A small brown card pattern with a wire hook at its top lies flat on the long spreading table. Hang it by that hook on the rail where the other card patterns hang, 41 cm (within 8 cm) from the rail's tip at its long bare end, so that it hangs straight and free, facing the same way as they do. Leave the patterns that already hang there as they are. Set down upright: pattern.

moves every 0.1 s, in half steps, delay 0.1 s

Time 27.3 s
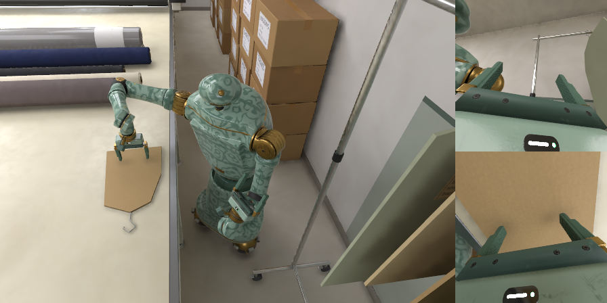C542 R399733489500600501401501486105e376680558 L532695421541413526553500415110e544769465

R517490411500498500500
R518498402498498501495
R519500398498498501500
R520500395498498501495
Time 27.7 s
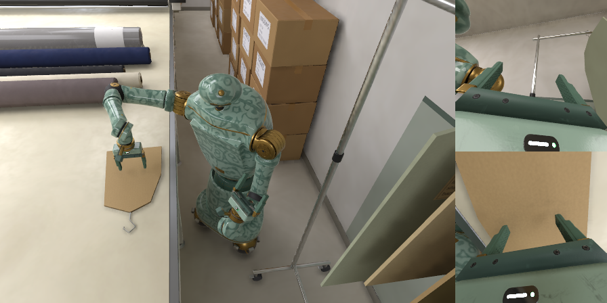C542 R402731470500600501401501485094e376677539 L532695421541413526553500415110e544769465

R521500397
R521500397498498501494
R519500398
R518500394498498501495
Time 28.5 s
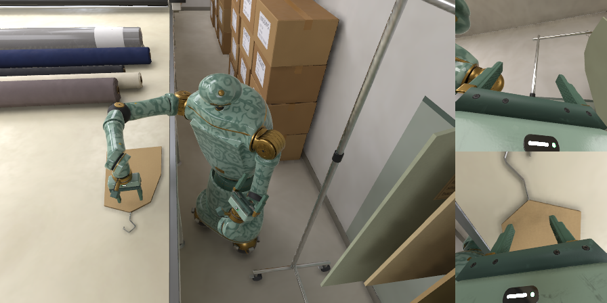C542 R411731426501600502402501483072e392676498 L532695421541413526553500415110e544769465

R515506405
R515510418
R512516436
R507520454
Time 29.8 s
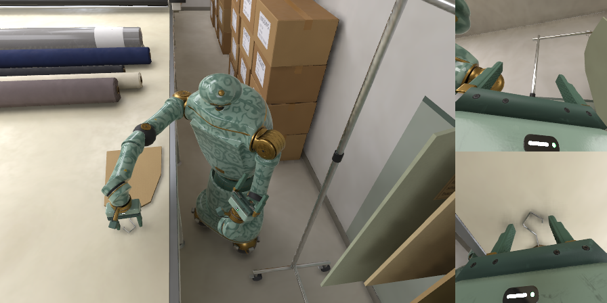C542 R415737402500600501402500481069e422683473 L532695421541413526553500415110e544769465

R498508501
R501506502500500500488
R501502502
hold
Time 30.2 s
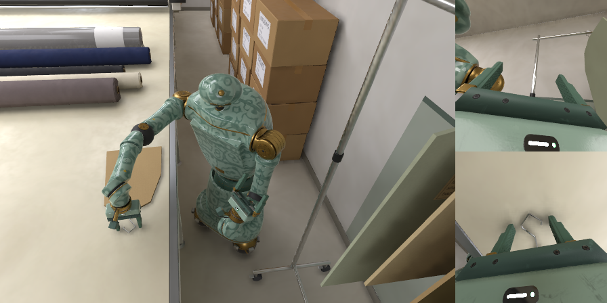C542 R414739402500600500402500481061e420684474 L532695421541413526553500415110e544769465

hold
R502502501
hold
R500502500500500500460
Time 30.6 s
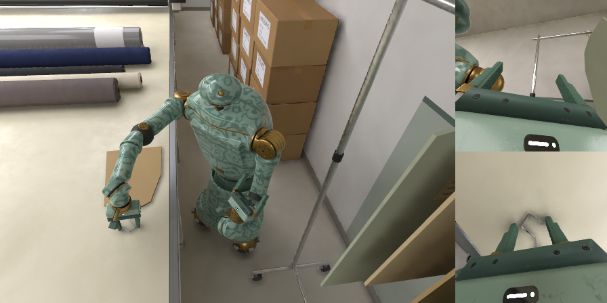C542 R414739402500600500402500481057e420684474 L532695421541413526553500415110e544769465

R500500500498500501460
R501500502500500500460
R501500502500500500490
R501502502501500502490
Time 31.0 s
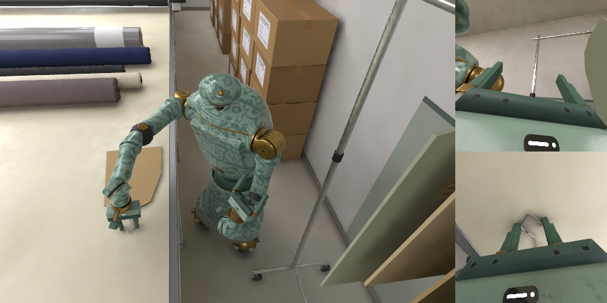C542 R414739402500600499402500481045e420684474 L532695421541413526553500415110e544769465

R502502501500500500490
hold
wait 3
R501496502498500501500
R501490502
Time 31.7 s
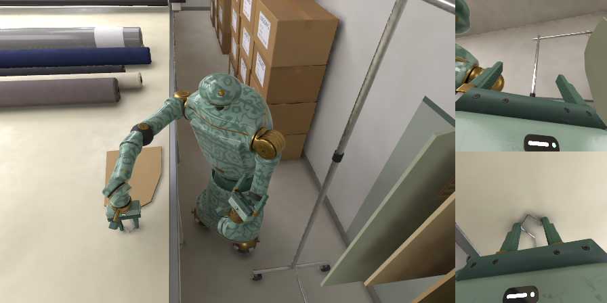C542 R414739402500600500402500481045e420684474 L532695421541413526553500415110e544769465

R501476502496500499500
R501462504492500500500
R500448506489500499500
R498438507489500497500
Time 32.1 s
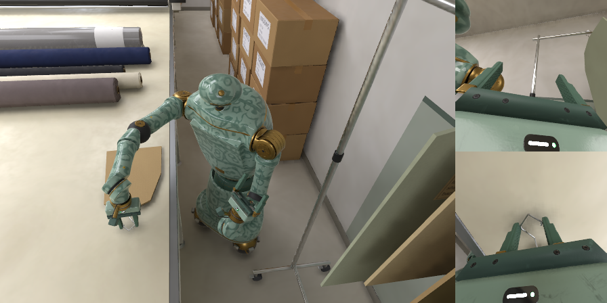C542 R414735402500600496402499481045e416681477 L532695421541413526553500415110e544769465

R499428509487500498500
R499420511482500497500
R500410513480500496500
R498402515477500494500
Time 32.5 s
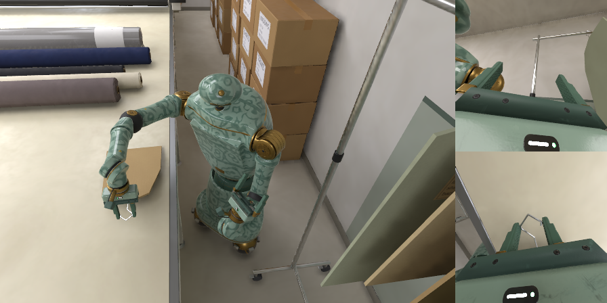C542 R414721404502599485402499482045e408674484 L532695421541413526553500415110e544769465

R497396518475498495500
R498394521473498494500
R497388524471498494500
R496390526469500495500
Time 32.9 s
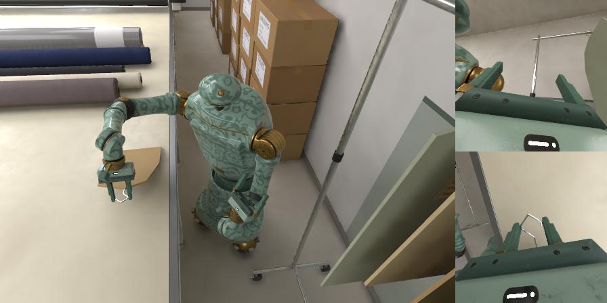C542 R413699407506594467402500482045e399665494 L532695421541413526553500415110e544769465

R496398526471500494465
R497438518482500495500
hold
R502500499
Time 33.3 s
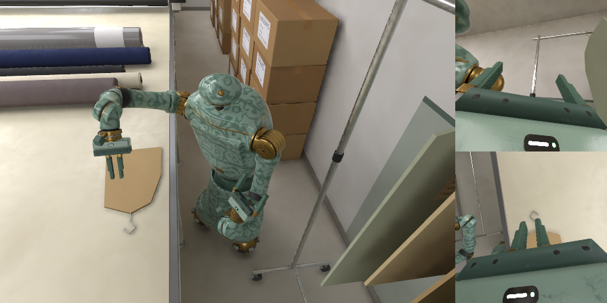C542 R412679412509586449402499482002e393660505 L532695421541413526553500415110e544769465

R500500500500500500532
R500502500501500502500
R503512497504500501540
R503536491511500501533
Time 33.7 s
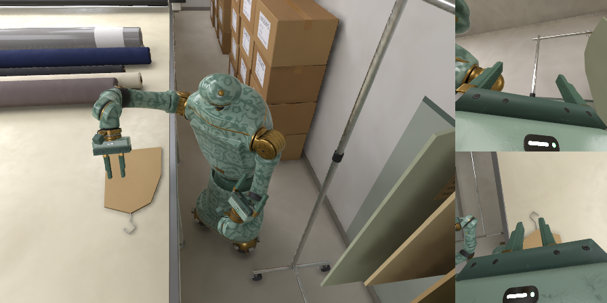C542 R412680412509586449402499482032e393661505 L532695421541413526553500415110e544769465

R504558486518500503510
R504576486523500506500
R505590488527500506500
R503600489529500506500
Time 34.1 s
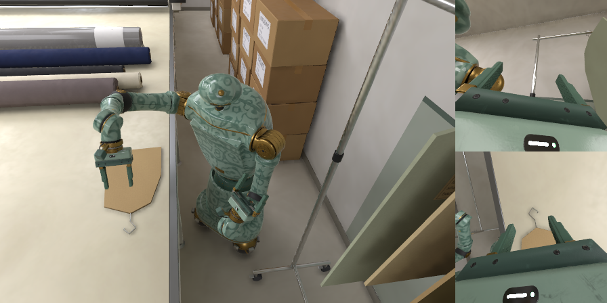C542 R413691409507591460402499481068e396663499 L532695421541413526553500415110e544769465

R503600489531500505500
R505600488531500505500
R505600488529500506500
R504594486527500506500
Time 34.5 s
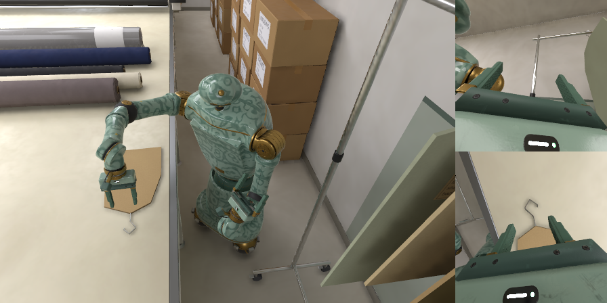C542 R414713407504598481402500481068e404669488 L532695421541413526553500415110e544769465

R505582484523500506500
R507566481516500504500
R507550481509500503500
R504530484
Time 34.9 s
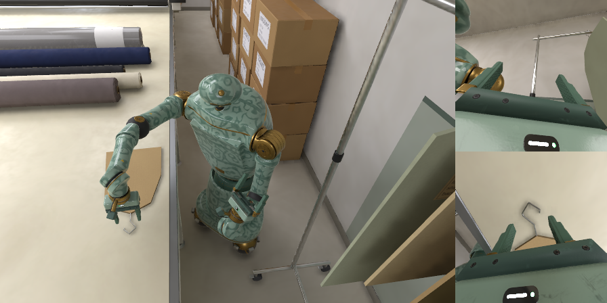C542 R415731403501600499402501481068e418679476 L532695421541413526553500415110e544769465

R503516489
R500506494
hold
hold
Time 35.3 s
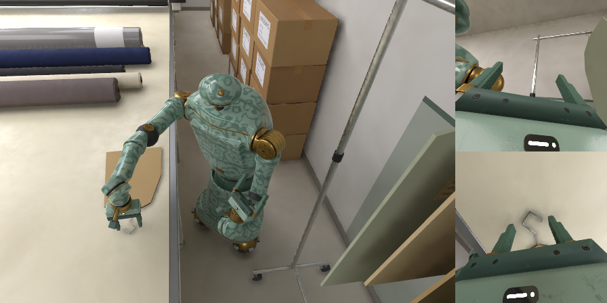C542 R415736401500600500402500481068e426683472 L532695421541413526553500415110e544769465

hold
R501500502
R499508504499498502500
R499514504
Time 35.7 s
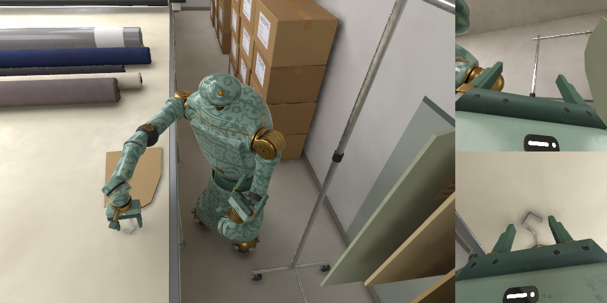C542 R415736401500600500402500481068e425683472 L532695421541413526553500415110e544769465

R499514502
R501510502500500500489
hold
hold
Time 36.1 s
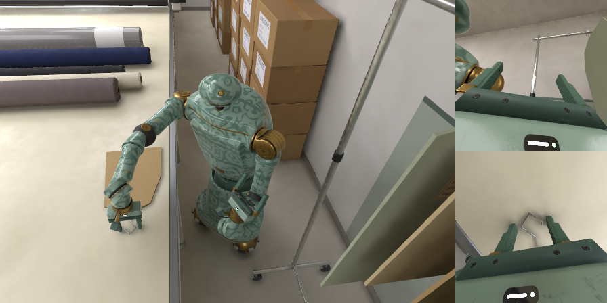C542 R415739401499600500402499480057e422684473 L532695421541413526553500415110e544769465

R500500500
R500502500
R502504501
R501504502500500500460
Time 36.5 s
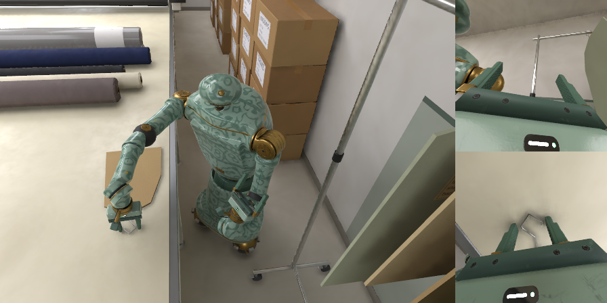C542 R415739401499600500402499480056e423684473 L532695421541413526553500415110e544769465

R501504502500500500460
R500504500501500502460
R498504501501500502490
R498504501501500502490
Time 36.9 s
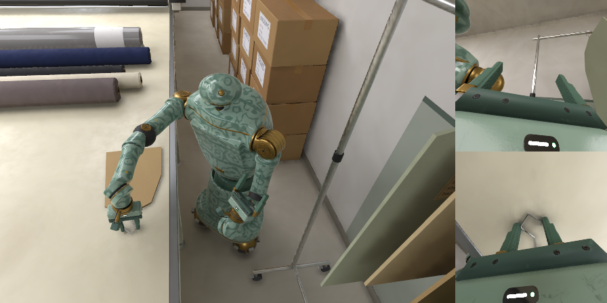C542 R415739401499600500402499481045e422684473 L532695421541413526553500415110e544769465

R498504501501500502490
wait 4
R498498501498500501500
R498490501
R499476502496500499500
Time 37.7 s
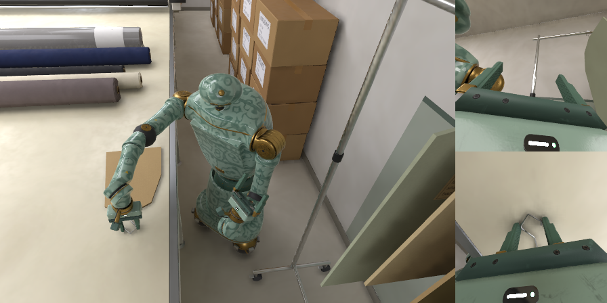C542 R415739401500600499402499481045e422684473 L532695421541413526553500415110e544769465

R501462504494500500500
R500450506489500499500
R498440507487500498500
R499428509486500496500
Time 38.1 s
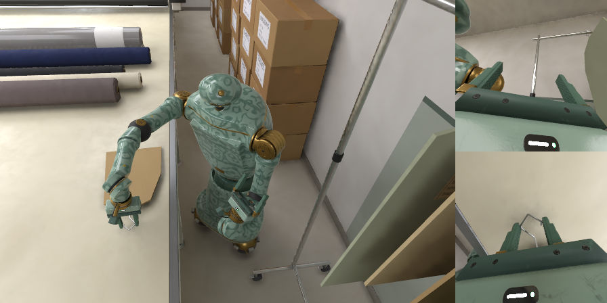C542 R415732401500600494402499481045e416679477 L532695421541413526553500415110e544769465

R499418511484498496500
R500410513480498496500
R498404515477498494500
R497396518475498493500
